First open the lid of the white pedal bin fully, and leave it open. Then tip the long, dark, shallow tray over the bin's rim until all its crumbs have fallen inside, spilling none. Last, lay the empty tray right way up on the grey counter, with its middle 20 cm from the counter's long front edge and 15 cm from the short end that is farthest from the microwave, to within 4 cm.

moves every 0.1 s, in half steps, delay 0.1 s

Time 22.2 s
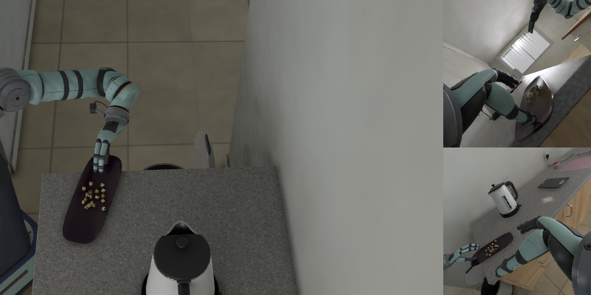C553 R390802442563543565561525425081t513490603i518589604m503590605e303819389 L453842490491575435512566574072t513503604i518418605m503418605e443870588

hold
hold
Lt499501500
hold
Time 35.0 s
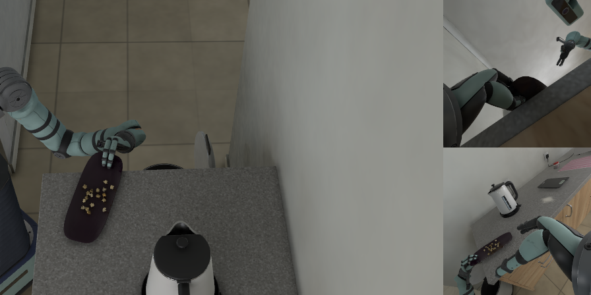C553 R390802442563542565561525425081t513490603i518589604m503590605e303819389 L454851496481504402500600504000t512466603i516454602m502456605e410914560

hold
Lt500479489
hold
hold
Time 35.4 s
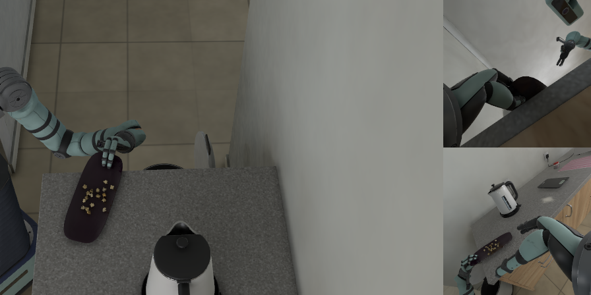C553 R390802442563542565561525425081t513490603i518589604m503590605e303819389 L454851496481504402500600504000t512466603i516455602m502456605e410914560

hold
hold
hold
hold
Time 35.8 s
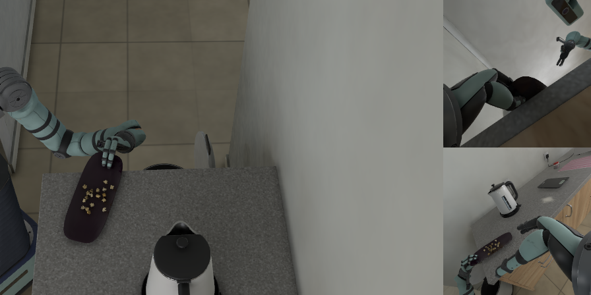C553 R390802442563542565561525425081t513490603i518589604m503590605e303819389 L454851496481504402500600504000t512466603i516455602m502456605e410914560

hold
hold
hold
hold
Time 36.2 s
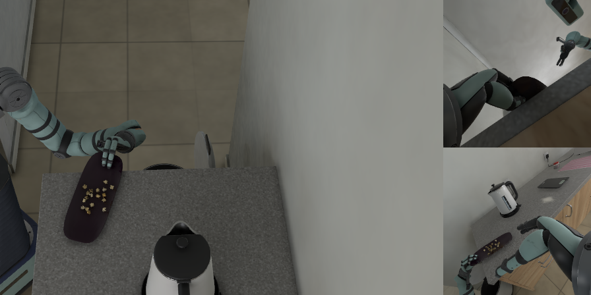C553 R390802442563542565561525425081t513490603i518589604m503590605e303819389 L454851496481504402500600504000t512466603i516455602m502456605e410914560

hold
hold
hold
hold
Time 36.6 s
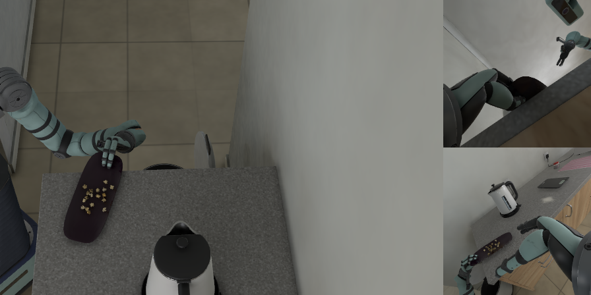C553 R390802442563542565561525425081t513490603i518589604m503590605e303819389 L454851496481504402500600504000t512466603i516455602m502456605e410914560

hold
hold
hold
hold
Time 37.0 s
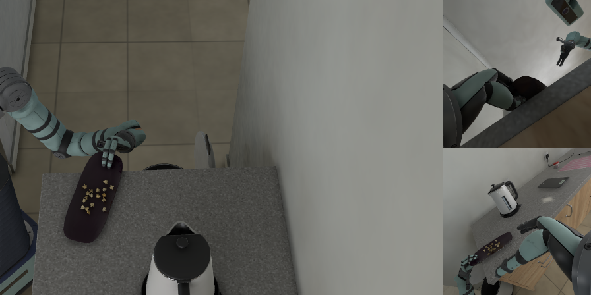C553 R390802442563542565561525425081t513490603i518589604m503590605e303819389 L454851496481504402500600504000t512466603i516455602m502456605e410914560

hold
hold
Lt499479490m502513492
hold
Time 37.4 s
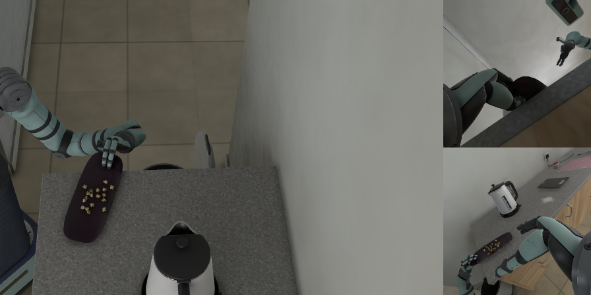C553 R390802442563542565561525425081t513490603i518589604m503590605e303819389 L454851496481504402500600504000t512466603i516455602m502456605e410914560

hold
hold
hold
hold
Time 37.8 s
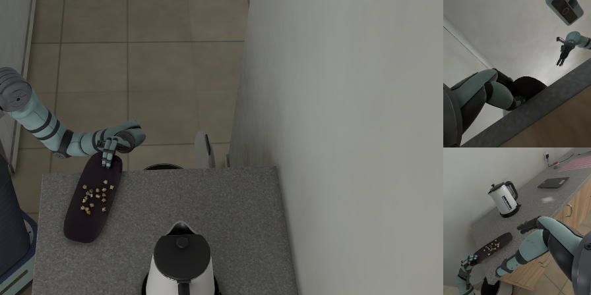C553 R390802442563542565561525425081t513490603i518589604m503590605e303819389 L454851496481504402500600504000t512466603i516455602m504456605e410914560

hold
hold
hold
hold
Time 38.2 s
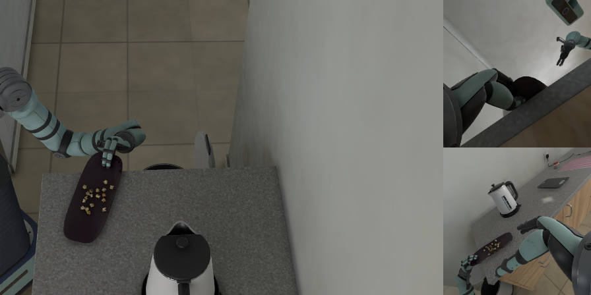C553 R390802442563542565561525425081t513490603i518589604m503590605e303819389 L454851496481504402500600504000t512466603i516455602m504456605e410914560

hold
hold
hold
Lt500479490
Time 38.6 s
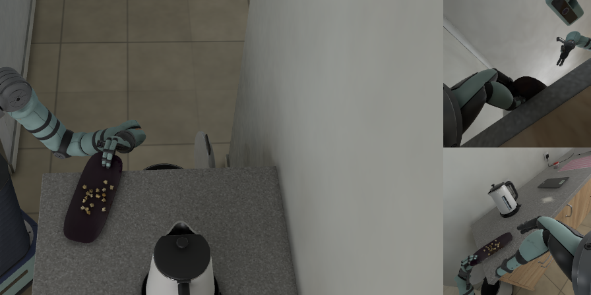C553 R390802442563542565561525425081t513490603i518589604m503590605e303819389 L454851496481504402500600504000t512466603i516455602m504456605e410914560

hold
hold
hold
hold
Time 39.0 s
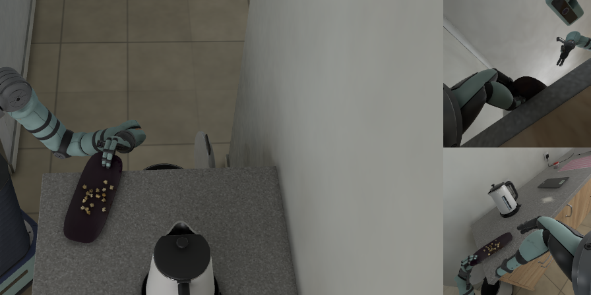C553 R390802442563542565561525425081t513490603i518589604m503590605e303819389 L454851496481504402500600504000t512466603i516455602m504456605e410914560

hold
hold
hold
L498490501498500496500
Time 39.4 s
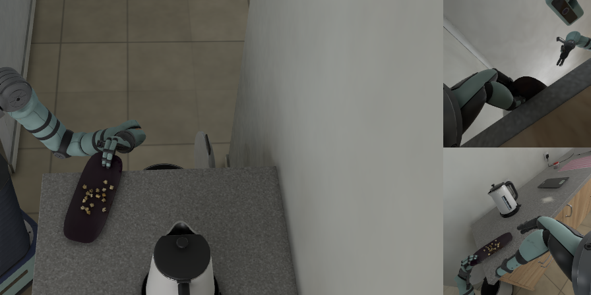C553 R390802442563542565561525425081t513490603i518589604m503590605e303819389 L454851496481504402500600504000t512466603i516455602m504456605e410914560

L498482501499500492500
L499478503499500492500
L500474504498500490500
L500466506498498490500
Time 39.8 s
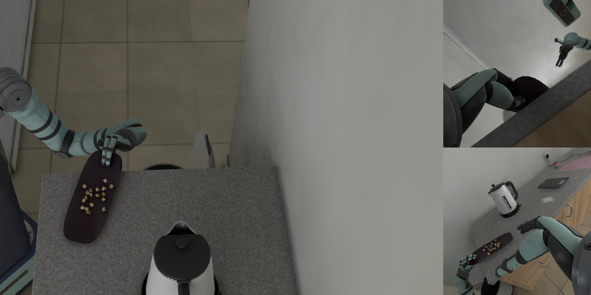C553 R390802442563542565561525425081t513490603i518589604m503590605e303819389 L454849497481504402505600503000t512466603i516455602m504456605e412913559

L501464508498496490500
L501464513496494491500
L501464513497494493500t501479490m500514491e518492490
L502470510498494496500
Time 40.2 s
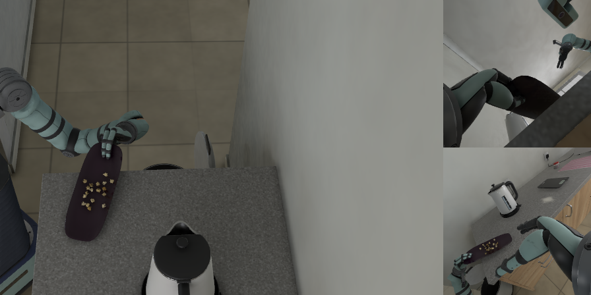C553 R390802442563542565561525425081t513490603i518589604m503590605e303819389 L455842498484504401512599502000t512466603i516454602m504456605e417911559

L501478508499494498500
L499486507
hold
hold
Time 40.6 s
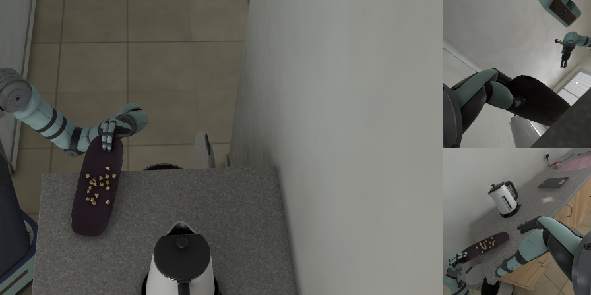C553 R390802442563542565561525425081t513490603i518589604m503590605e303819389 L456837500488504401514599502000t512466603i516454602m504456605e419910559

hold
hold
hold
hold
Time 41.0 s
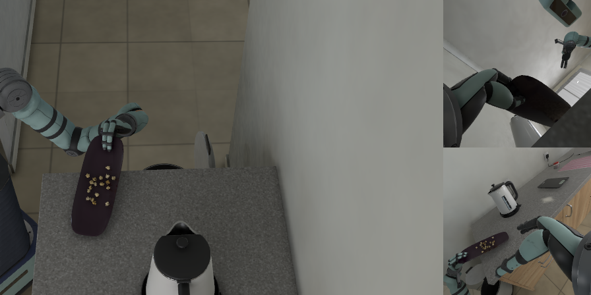C553 R390802442563542565561525425081t513490603i518589604m503590605e303819389 L456837500488504401514599502000t512466603i516454602m504456605e419910559

hold
hold
hold
hold
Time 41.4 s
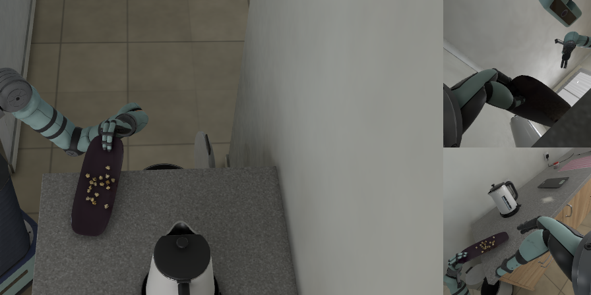C553 R390802442563542565561525425081t513490603i518589604m503590605e303819389 L456837500488504401514599502000t512466603i516454602m504456605e419910559

Lt501480491i500512494
hold
hold
Li502513494
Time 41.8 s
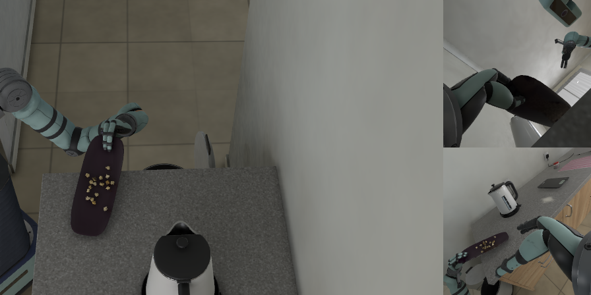C553 R390802442563542565561525425081t513490603i518589604m503590605e303819389 L456837500488504401514599502000t512466603i515454602m504456604e419910559

hold
hold
hold
Lt499480491i500512494m501512492
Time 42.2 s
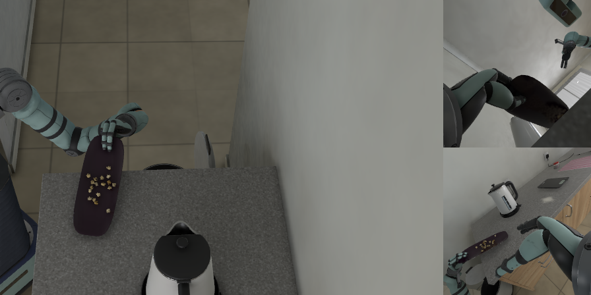C553 R390802442563542565561525425081t513490603i518589604m503590605e303819389 L456837500488504401514599502000t513466603i517454603m504457604e419910559

hold
Li499511494
Li498509496m502511493
hold
